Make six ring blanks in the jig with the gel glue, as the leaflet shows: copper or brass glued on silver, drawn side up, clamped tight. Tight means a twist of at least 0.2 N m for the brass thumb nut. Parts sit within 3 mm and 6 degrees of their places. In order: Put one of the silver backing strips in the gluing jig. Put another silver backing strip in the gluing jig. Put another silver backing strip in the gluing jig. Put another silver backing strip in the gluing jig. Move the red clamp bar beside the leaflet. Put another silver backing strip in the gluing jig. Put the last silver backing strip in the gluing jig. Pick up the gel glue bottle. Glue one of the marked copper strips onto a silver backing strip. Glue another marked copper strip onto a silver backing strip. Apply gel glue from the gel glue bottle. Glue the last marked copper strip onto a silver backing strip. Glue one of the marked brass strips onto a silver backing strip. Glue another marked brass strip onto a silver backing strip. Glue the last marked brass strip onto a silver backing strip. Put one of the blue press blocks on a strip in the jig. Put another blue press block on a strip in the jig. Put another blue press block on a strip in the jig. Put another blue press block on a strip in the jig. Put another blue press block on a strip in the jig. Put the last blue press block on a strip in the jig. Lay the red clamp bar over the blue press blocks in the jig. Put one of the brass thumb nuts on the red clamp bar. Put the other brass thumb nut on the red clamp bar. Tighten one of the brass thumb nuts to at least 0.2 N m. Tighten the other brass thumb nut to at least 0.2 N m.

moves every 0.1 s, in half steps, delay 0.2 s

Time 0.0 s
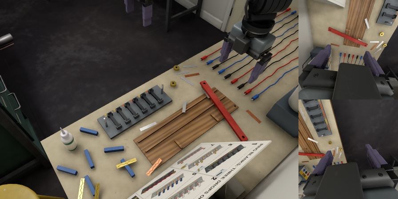C553 R490612423500600500440500580094e501587507 L563615362500600500440500580094e631520370

hold
B501499502
B503497507
B507493515
B510489522
B513486529
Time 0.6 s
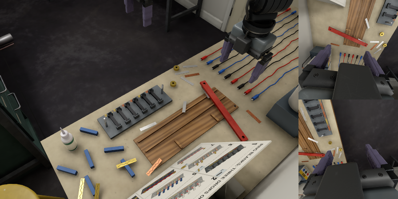C553 R490612422500600500438500579094e499587506 L564615363500600500438500579094e631520372

B517483536
B520480543
B523478549
B525475554
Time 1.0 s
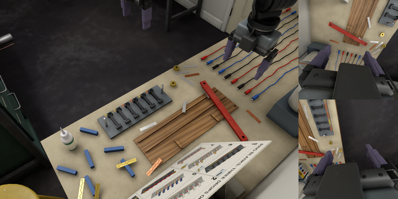C553 R488612416500600500430500571094e488587502 L568615366500600500430500571094e634520382

B528473559
B530471564
B532469569
B534467573
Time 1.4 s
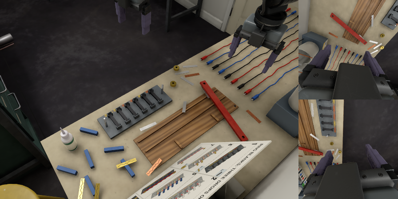C553 R486612407500600500418500558094e471587491 L574615372500600500418500558094e636520400

B536466576
B538465578
B539464580
B539464581
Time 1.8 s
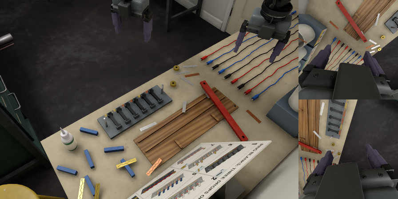C553 R487612395500600500407500537094e453587473 L581615381500600500407500537094e635520423

B539464582
B539464582
B539464582
B538464580
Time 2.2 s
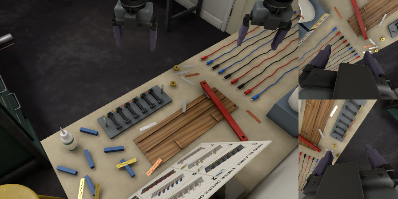C553 R491612382500600500401500512094e438587449 L585615393500600500401500512094e627520446

B537465578
B536466575
B534468572
B532469568
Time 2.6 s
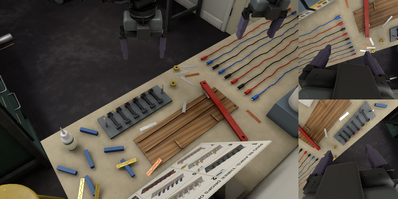C553 R498612371500600500401500488094e430587423 L586615404500600500401500488094e614520466

B530471564
B528473559
B525476554
B522478548
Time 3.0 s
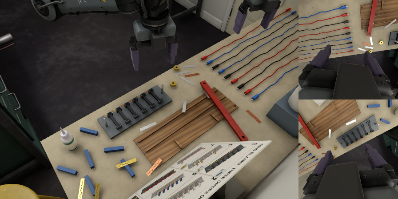C553 R505612364500600500405500469094e429587401 L585615414500600500405500469094e600520480

B519481541
B516484534
B513487528
B509490521
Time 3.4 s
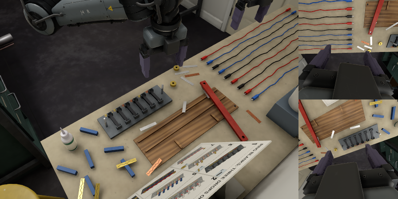C553 R510612359500600500410500456094e430587387 L584615420500600500410500456094e589520487

B505495514
B502499507
hold
hold
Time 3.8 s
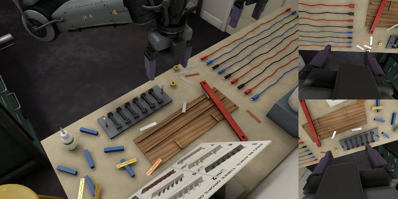C553 R513612359500600500412500452094e431587382 L583615422500600500412500452094e586520490

hold
hold
R483508490 L487518495500500500460e496530500
R464520477500498500500 L472540491500500500460e491558495
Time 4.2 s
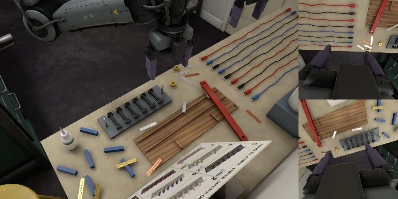C553 R513612359500600500412500452094e431587383 L583615422500600500412500452094e586520490

R438532464500496500500 L453560483500500500460e489572485
R426538456500496500500 L445572478500500500460e490572476
R417542451500496500500 L438580477500500500460e482578475
R416544449500496500500 L437582480500500500463
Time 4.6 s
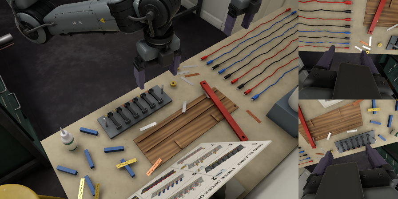C553 R501618352500600500413500450094e421591384 L575627419500600500412500452058e584535487

R416544449500496500500 L435580481
R416544448498496501500 L435580481
R416544448498496501500 L435578481
R415544450500496500500 L437574482499498498500
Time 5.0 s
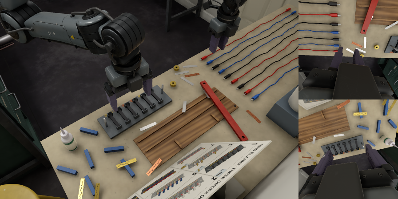C553 R482628340500600500415500447094e409593388 L560645414500600500412500452021e577553482

R416544449500496500500 L449560483499486498500
R416544449498496501500 L460548483500474500500
R416544449498496501500 L464540483500468500500
R415544450500496500500 L465536485500466500500
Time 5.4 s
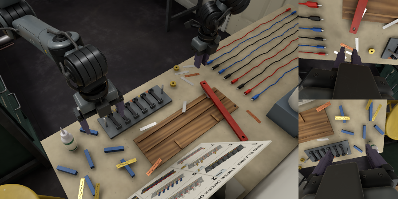C553 R464638328500600500417500445094e402594394 L549659410500600500417500444021e568565478

R416544449500496500500 L471530489500470500500
R416544449498496501500 L480522489500478500500
R419542450498496501500 L489512494500488500500
R423540453498496501500
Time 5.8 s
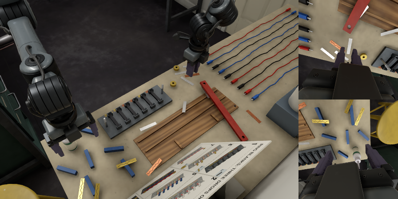C553 R445648317501600500419501442094e401594396 L542666407500600501432500427021e562572476

R437532462
R456522474501498502500
R478510486
R493502494
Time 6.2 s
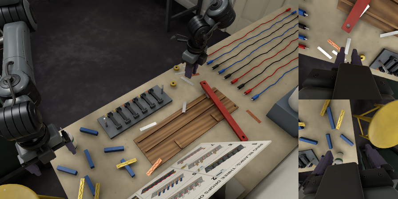C553 R431655308500600500420500440094e402594394 L542667407500600501433500426021e562572476

hold
hold
L500516500
L500534500497500499500
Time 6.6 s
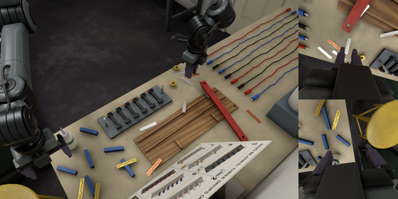C553 R430656308500600500420500440094e402594393 L542667407500600500433500426021e562572476

L500544500
L501544502
L500534500
L500524500500502500500
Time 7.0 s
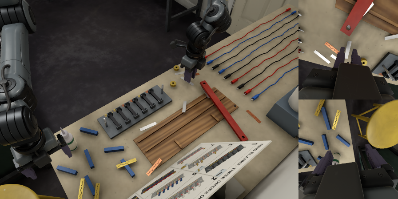C553 R430656308500600500420500440094e402594393 L542675407500600500433500426021e560574476

hold
L500502500
L500502500
hold
L500502500500500500478
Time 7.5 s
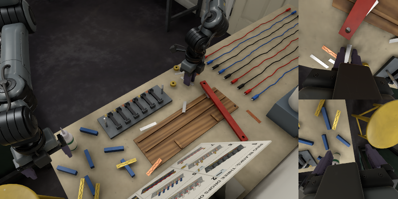C553 R430656308500600500420500440094e402594393 L542678407500600500432500426021e559575475

hold
hold
hold
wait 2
L498500501
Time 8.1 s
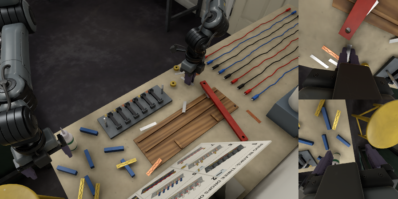C553 R430656308500600500420500440094e402594393 L542678407500600500433500426011e559575475

L498486501
L500468500
L502444499
L500422500500504500500e522482506
L497408499500506500500e526480499
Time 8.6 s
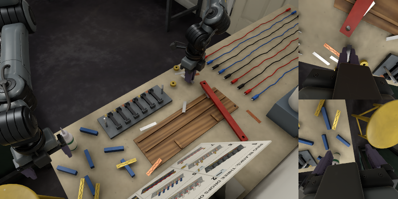C553 R430656308500600500420500440094e402594393 L542671407500600499433500426011e560573476

L495402493500506500500e531478482
L473414479502506499500e535482450
L449432463503508501500e533488416
L430460450503508501500e526492390
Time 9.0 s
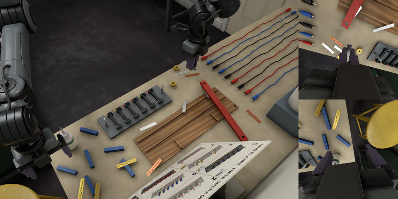C553 R431656308500600500420500440094e402594393 L539651405501600499429500430011e567568473

L420484443502506499500e514496374
L414496439500506500500e501494368
L417504440501508502500e485496376
L423520444500508500500e464512402
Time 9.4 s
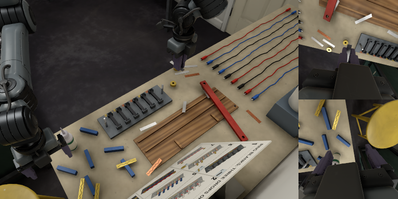C553 R430656308500600500420500440094e402594393 L522646393500600499425500433011e571567446

L431542452500506500500
L453568468500506500500
L478582486500506500500
L495572498498506501500
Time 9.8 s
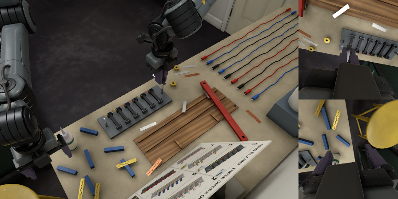C553 R430655307500600500420500440094e402594393 L508655382501600500422500437011e561572431

L500552500
L504528500
hold
hold
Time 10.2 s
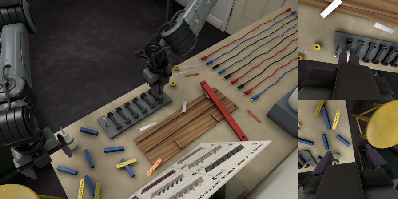C553 R430656308500600500420500440094e402594393 L507667382500600499420500440011e559574432

hold
L498510501499500503500
L498520501500502504500
L500522500500502504500
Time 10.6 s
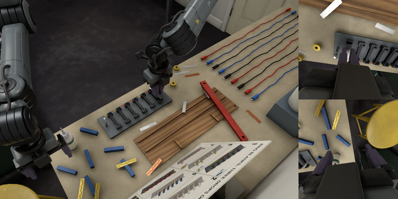C553 R430656308500600500420500440094e402594393 L507668382500600499420499440011e559574433

L501516497499500503500
L500514500
L501514502
L500508500
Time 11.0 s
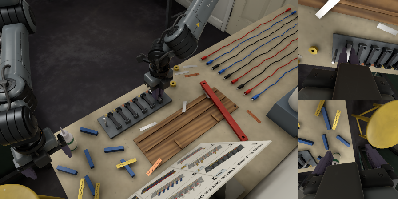C553 R430656308500600500420500440094e402594393 L507672382498600499420497440011e558575434

hold
hold
L500500500500500500514
L500500500500500500511
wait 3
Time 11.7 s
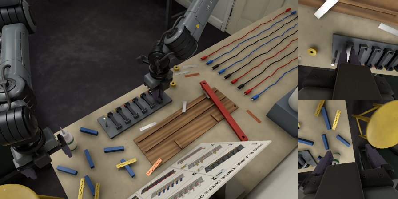C553 R430656308500600500420500440094e402594393 L507673382498600499420497440011e558575434

hold
L500492500
L500478500e509492496
L500456500e514486496
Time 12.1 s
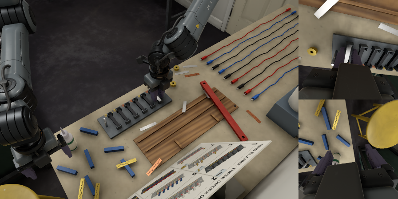C553 R430656308500600500420500440094e402594393 L507672382498600499420497440022e558575434

L500434500e515486495
L501424502500512500500e518482492
L507422506500532500500e526472484
R500500500 L516432517499546498500e540454476
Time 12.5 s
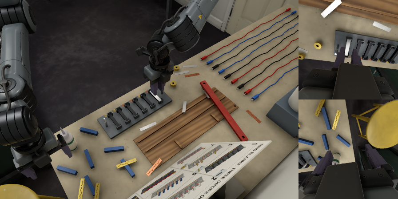C553 R430656308500600500420500440094e402594393 L507659382497600498418497443022e562572433

L524448531499554498500e552436475
L534466542501556497500e558430488
L541482549502556499500e550444513
L543494553502556499500
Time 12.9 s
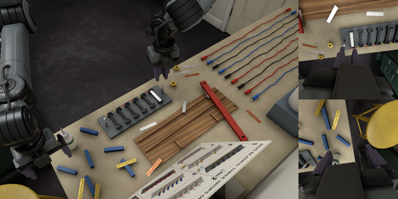C553 R430656308500600500420500440094e402594393 L512647388498600498402498478022e573559429

L543498553499556498500
L540500552499554498500
L543502553500554500500
L543502553500556500500
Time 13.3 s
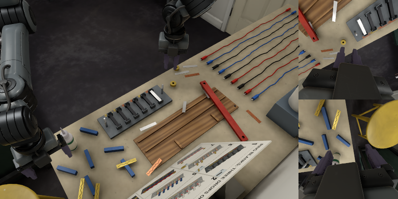C553 R430656308500600500420500440094e402594393 L522646400499600499402499521022e581552440

L543502553499556498500
L540506550499556498500
L541512549500556500500
L541522548500556500500
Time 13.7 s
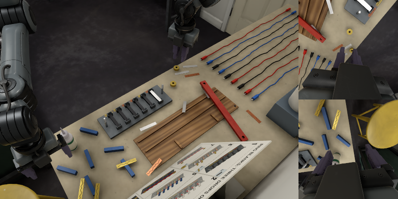C553 R430656308500600500420500440094e402594393 L531647412499600499420500560022e586545453

L537532545499556498500
L530542539499556498500
L529548535502556499500
L527552532500554500500
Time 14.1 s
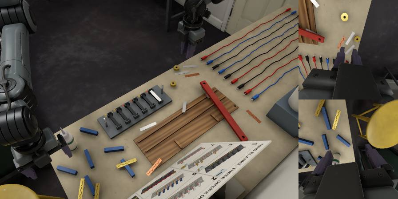C553 R430656308500600500420500440094e402594393 L539654422500600499452500588022e588541463

L524554529500550500500
L521550528499538498500
L518542521499522498500
L514528516500508500500
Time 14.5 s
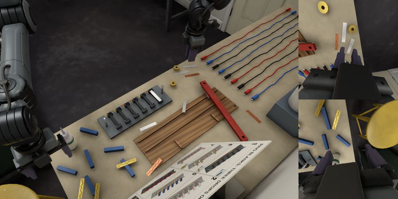C553 R430656308500600500420500440094e402594393 L544666428500600500486500599022e587543465

L505512507
L501502502
hold
hold
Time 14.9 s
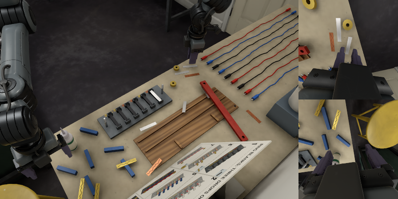C553 R430656308500600500420500440094e402594393 L546669431500600500490500599022e586544466

L500514500
L500528500
L497532499
L498532501e492518482
L500526500
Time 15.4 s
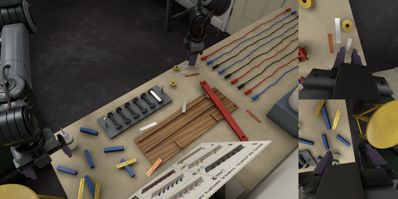C553 R430656308500600500420500440094e402594393 L546674431500600500489500599022e585547464

L500518500
L500510500
hold
hold
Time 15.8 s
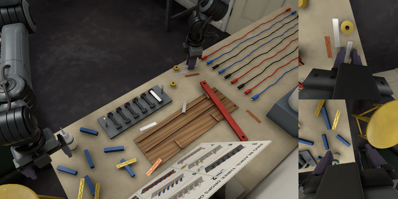C553 R430656308500600500420500440094e402594393 L546678431500600500489500599022e584549462

hold
L500502500500500500478
hold
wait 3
L499500498
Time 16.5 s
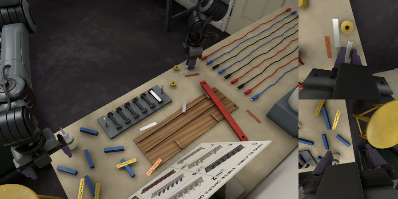C553 R430656308500600500420500440094e402594393 L546678431500600500490500599011e584549462

hold
L500500500
L500500500500500500514
hold
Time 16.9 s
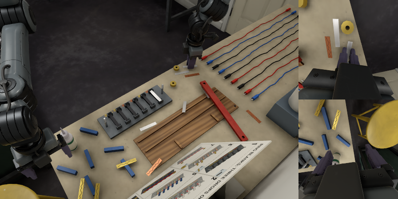C553 R430656308500600500420500440094e402594393 L546678430500600500489500599011e584549462

L500500500
L500500500500500500495
L500500500500500500495
L500492500500500500481
L500476500
L500468500
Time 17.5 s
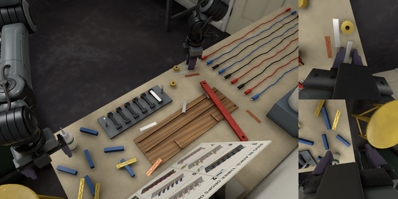C553 R430656308500600500420500440094e402594393 L546678430500600500489500599017e584548462

hold
L500496500
hold
L500496500500500500522
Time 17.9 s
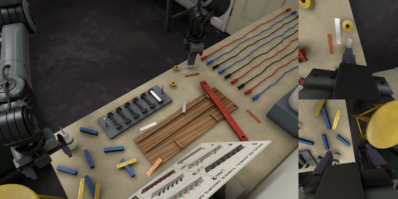C553 R430656308500600500420500440094e402594393 L546674431500600500489500599000e585546464

L500486500
L500472500
L503456501
L503448501
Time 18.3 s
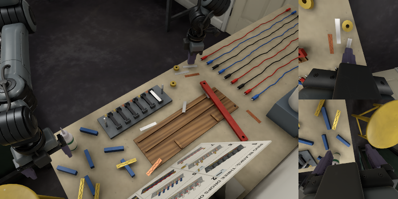C553 R430656308500600500420500440094e402594393 L546671430500600500490500599000e586544465

L500454500
L498466501
L500484500
L502496499
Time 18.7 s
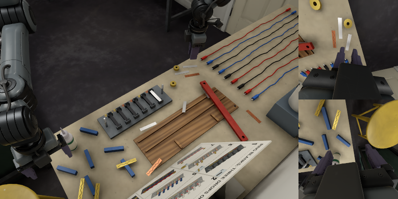C553 R430656308500600500420500440094e402594393 L546661431500600500489500599022e588538469

hold
hold
hold
L498500496
L493500490498502501500
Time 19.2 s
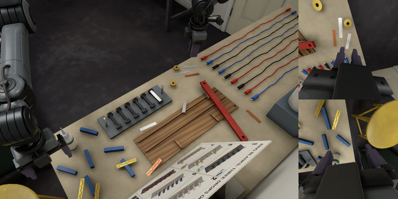C553 R430656308500600500420500440094e402594393 L546660431500600500489500599022e588538469

L490502483498506501500
L485502476496508502500e495516493
L478500466494508501500e492520497
L472500462494510501500e490526493
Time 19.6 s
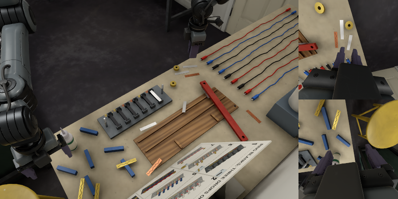C553 R430656308500600500420500440094e402594393 L544660428500600499492501600022e587540468

L468500453493512503500e488530492
L466498447493514503500e485534491
L460496443490514502500e482538493
L456496439488512503500e478542494
